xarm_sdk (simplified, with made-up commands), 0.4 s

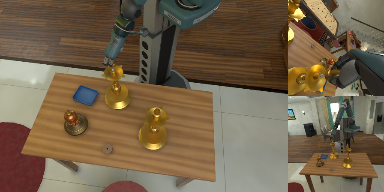R 61 -484 333, -24 -8 -97, 33 -95 0, 16, tips 16 29 124, 21 60 125, 4 61 126. Base. Camera 565 -776 1033, -35 35 -87, 67 74 2
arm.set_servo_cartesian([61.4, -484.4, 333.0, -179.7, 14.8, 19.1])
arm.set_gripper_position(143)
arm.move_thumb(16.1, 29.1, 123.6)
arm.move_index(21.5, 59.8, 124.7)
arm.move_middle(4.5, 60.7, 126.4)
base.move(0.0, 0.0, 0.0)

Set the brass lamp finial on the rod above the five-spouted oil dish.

arm.set_servo_cartesian([60.7, -485.4, 330.9, -180.9, 15.3, 18.8])
arm.set_gripper_position(15)
arm.move_thumb(16.1, 46.1, 118.0)
arm.move_index(20.9, 50.7, 121.4)
arm.move_middle(5.0, 48.7, 120.4)
base.move(-0.2, 0.0, 0.0)
